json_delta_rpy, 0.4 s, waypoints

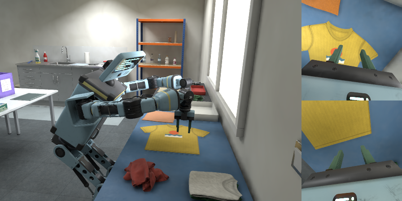R 648 -205 148, 0 0 -100, 100 -5 0, 54. L 652 194 145, 0 0 -100, 100 4 0, 55. Base. Camera 631 -1428 662, -14 95 -27, 99 15 2

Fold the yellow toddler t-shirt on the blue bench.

{"right": {"position": {"x": 29.1, "y": -0.4, "z": -106.6}, "rotation": {"roll": -0.2, "pitch": -0.5, "yaw": 2.1}, "grip": 0.45}, "left": {"position": {"x": 27.7, "y": -0.2, "z": -107.0}, "rotation": {"roll": 0.2, "pitch": 0.0, "yaw": -2.3}, "grip": 0.44}, "base": {"forward": -0.2, "left": 0.0, "turn_left": 0.0}}
